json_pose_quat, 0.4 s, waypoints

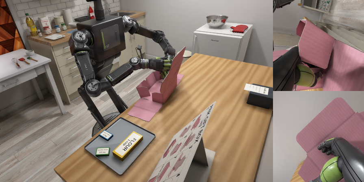R 509 89 1049, 38 92 -10, 92 -37 12, 89, tips 15 -5 124, 21 98 126, 4 98 125, -12 98 122, -28 99 105. L 476 134 865, 58 -20 -79, 22 97 -9, 0, tips 15 -43 123, 22 -56 126, 4 -53 125, -13 -50 122, -28 -50 109. Base. Camera 1023 -828 1519, -56 62 -55, 78 63 -7
{"right": {"position": [0.509, 0.089, 1.049], "rotation": [0.338, -0.593, -0.449, -0.578], "gripper": 0.089, "thumb": [0.015, -0.005, 0.124], "index": [0.021, 0.098, 0.126], "middle": [0.004, 0.098, 0.125], "ring": [-0.012, 0.098, 0.122], "little": [-0.028, 0.099, 0.105]}, "left": {"position": [0.476, 0.134, 0.865], "rotation": [0.313, 0.090, 0.942, -0.077], "gripper": 0.000, "thumb": [0.015, -0.043, 0.123], "index": [0.022, -0.056, 0.126], "middle": [0.004, -0.053, 0.125], "ring": [-0.013, -0.050, 0.122], "little": [-0.028, -0.050, 0.109]}, "base": [0.000, 0.000, 0.000]}

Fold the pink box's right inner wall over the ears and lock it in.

{"right": {"position": [0.517, 0.072, 1.043], "rotation": [0.341, -0.597, -0.444, -0.575], "index": [0.021, 0.098, 0.125], "ring": [-0.012, 0.100, 0.121], "little": [-0.028, 0.098, 0.106]}, "left": {"position": [0.473, 0.135, 0.848], "rotation": [0.297, 0.094, 0.947, -0.074], "thumb": [0.020, -0.072, 0.108], "index": [0.019, -0.034, 0.116], "middle": [0.005, -0.045, 0.121], "ring": [-0.012, -0.045, 0.120], "little": [-0.027, -0.050, 0.109]}}
